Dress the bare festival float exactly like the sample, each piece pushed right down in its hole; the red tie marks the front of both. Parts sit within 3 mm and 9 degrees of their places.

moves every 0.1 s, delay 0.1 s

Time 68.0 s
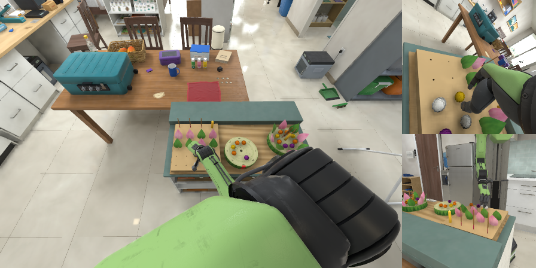C558 R493701342517597515432500573022t515521624i515573626m506543574r490540566e537635257 E472558

R499516501
R499520501t500498500i500501500
R500518500
R500511500
R500504500
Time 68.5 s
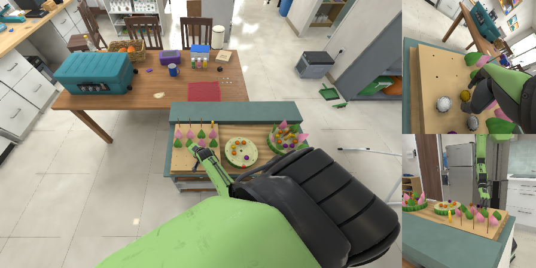C558 R492708343517597515432500573025t515519624i515575625m506543574r490540566e536635260 E472558

hold
hold
Rt500505500i500495500
hold
Ri500494500
Rt500504500i500494500
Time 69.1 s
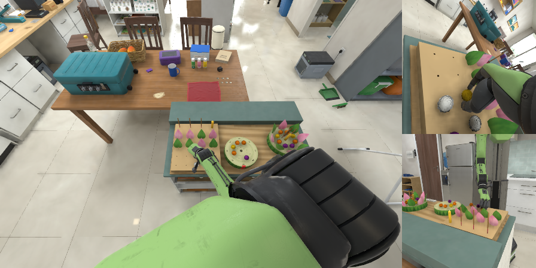C558 R492709343516597515432500573019t515523624i515571626m506543574r490540566e535635260 E472558

Ri500494500
Rt500503500i500494500
Rt500499500i500497499
Rt500505499i501493498m500500499r500500499
Rt501511497i502488496m500500497r500500497
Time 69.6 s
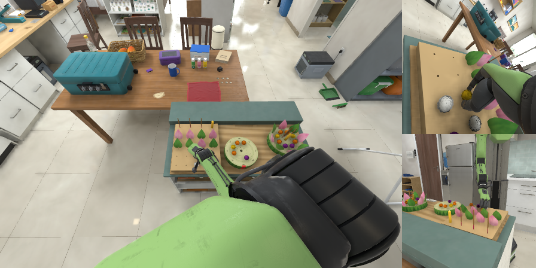C558 R492709343516597515432500573015t515524624i515566626m506543574r490540566e536635260 E472558

Rt501515496i502486496
R500496499m500500497r500500497
R500489499m500500497r500500497
R500482500i502486496m500500497
R501479500t501513497m500500497r500500497
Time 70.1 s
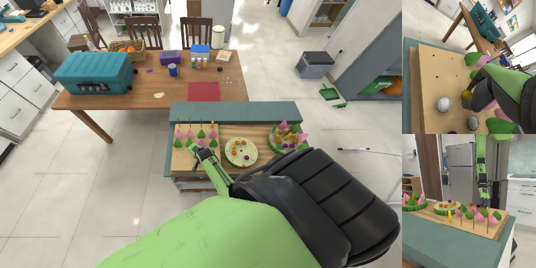C558 R492706343516597515432500573013t515526624i515565625m506544570r490540561e536635259 E472558

R506478501500502500500
R515477503499504499500m500500497r500501497
R528480506498507498500
R541484509498510498500m500500497r500501498
R550490510498513497500
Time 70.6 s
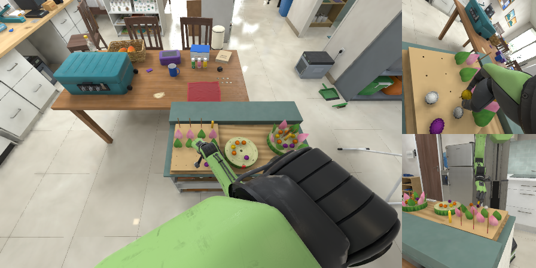C558 R501696344519597512437502578013t515526624i516565625m506544566r490541557e542634258 E472558

R553494511498515498500m500501498r500501499
R554497511498516498500
R555499511498517498500
R555499511499518499500
R555500510500519500500
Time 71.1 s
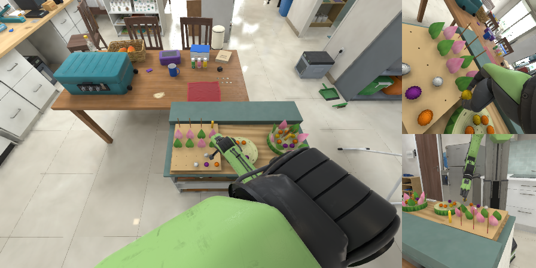C558 R528693349524597503462507592014t515526624i516565625m506545563r490542556e560631263 E472558

R556500510501518500500
R556499510502517500500
R556499509503516499500
R556500509503515499500
R553503508503513500500
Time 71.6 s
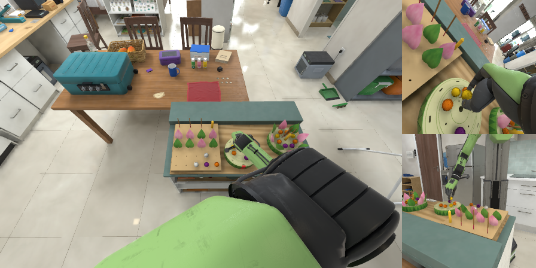C558 R556694353524597498492504600014t515526624i516565625m506545563r490542556e578622267 E472558

R549506507503511500500
R539509505502509500500
R526511504502507501500
R514509503501505502500
R506504502
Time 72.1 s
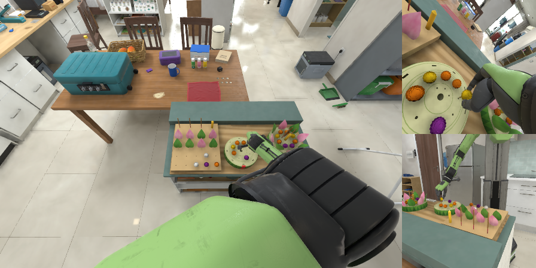C558 R575698356523597498508500600014t515526624i516565625m506545563r490542556e585617270 E472558

hold
hold
hold
R500501500500499499500
R500503501
R500504501500499500500
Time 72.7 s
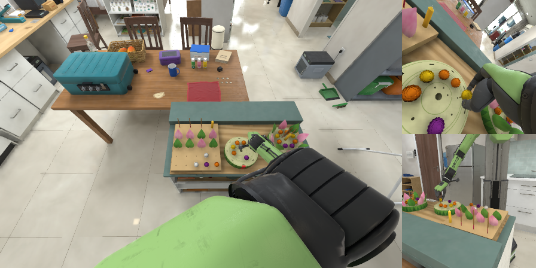C558 R577699356522597498509500600014t515526624i516565625m506545563r490542556e585617271 E472558

R500504501500499500500
R500504500500499500500
R500503501
R501503501500499500500
R500504500
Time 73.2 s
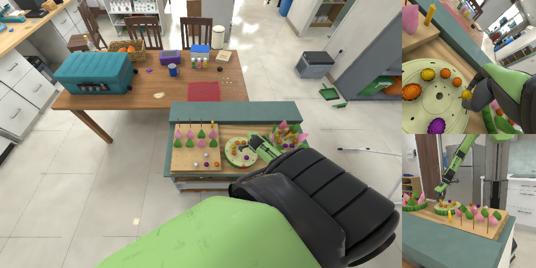C558 R577701357522597498508500600014t515526624i516565625m506545563r490542556e584618272 E472558

R500505499500499500500
R500506500500498500500
R500506500500498500500
R500506500500498500500
R500505500
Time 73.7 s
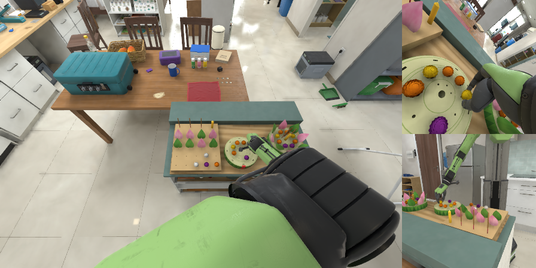C558 R577704357522597499505500600014t515526624i516565625m506545563r490542556e582619272 E472558

R500505500500498500500
R500505500
R500505500500499500500
R500504500
R500502500
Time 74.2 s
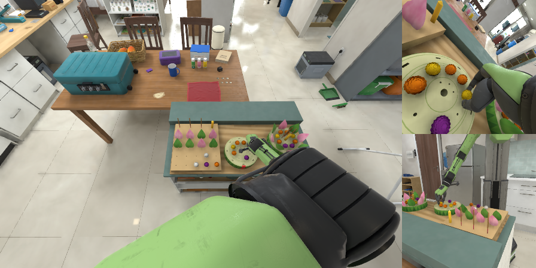C558 R577707357522597499503500600013t515526624i516565625m506545563r490542556e581620272 E472558

Rt503514496m500500499r500501499
hold
Rt502512497i501488497
R500501500t501506499i501495499
R500500500t500499500i500501500m500500501r500499501
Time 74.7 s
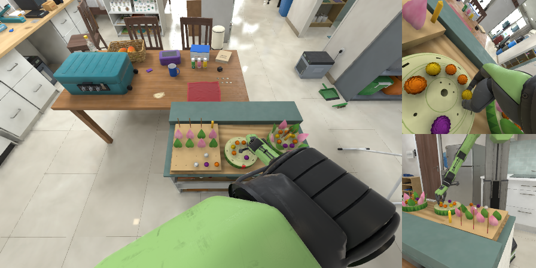C558 R577707357522597499503500600013t515526624i515565625m506545563r490543555e581620273 E472558

Rt500498500i501502500
R501499500t500497500i500502500
R500495500t500496500i500503500
R500488500501500500500t500497500
R499482499501499499500t500499500i500503500m500499504r500499504
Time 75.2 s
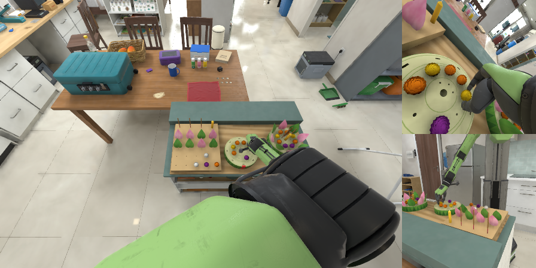C558 R577705357523597499503500600019t515522624i516569625m506545563r490542556e581619272 E472558

R498480498501498498500i500503500m500499507r500499505
R490483494500495498500t500500501m500499507r500499505
R480487489499491497500m500500506r500499505
R470492484498486497500m500500504r500499505
R465496480498483496500
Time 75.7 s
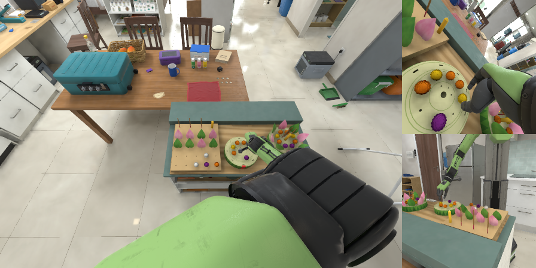C558 R571697354526597502493500600021t515521625i515572626m506543572r490540563e587616268 E472558

R464499479498481496500
R465501480499481496500m500500501
R466501481500481496500
R467501480500481496500
R467501480501481496500
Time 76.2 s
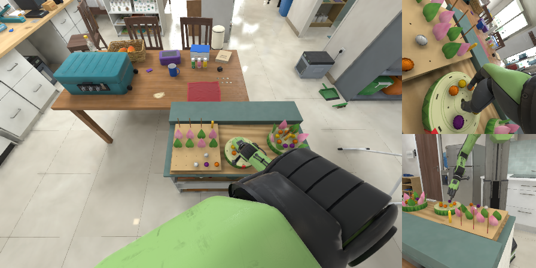C558 R554696344531594509460504592021t515522625i516573626m506543574r490540566e583619260 E472558

R466501479502481497500
R464502477503481497500
R461502476503482498500
R459504475503484499500
R459506475503486500500
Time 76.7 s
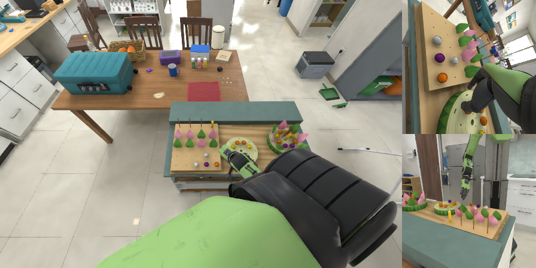C558 R536696334531592524432503574021t515522625i516573626m506543574r490540566e575624249 E472558

R466510479503490501500
R477512486502494502500
R489510493
R496505497
hold
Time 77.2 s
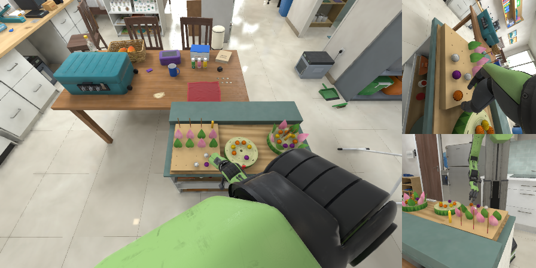C558 R524701327526591531424500565021t515522625i516573626m506543574r490540566e565627240 E472558

R499501499500500500500
R499500499
Rt500499500i499501500
R500506501t500497500i499502500
R501514502
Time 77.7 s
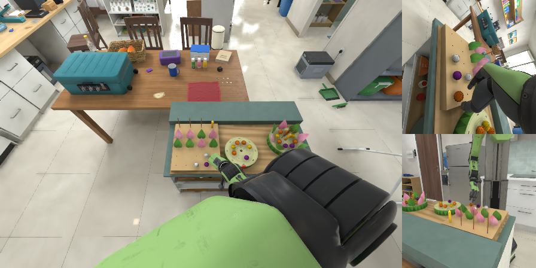C558 R523701327526591531424500564022t515521625i515573626m506543574r490540566e564628240 E472558

R501519502
R500519501i500501500
R499513500
hold
R500501500
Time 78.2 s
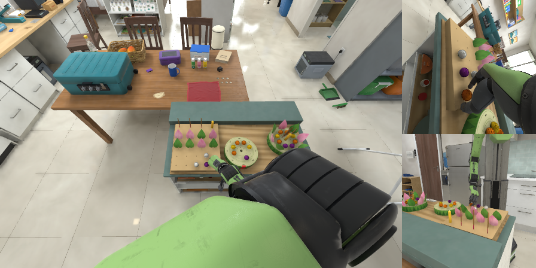C558 R523709327526591531424500564025t515519625i515575626m506543574r490540566e561629242 E472558

hold
Rt500503500i500498500
Rt500506500i500494500
hold
Rt500506500i500494500
Rt500505500i500494500
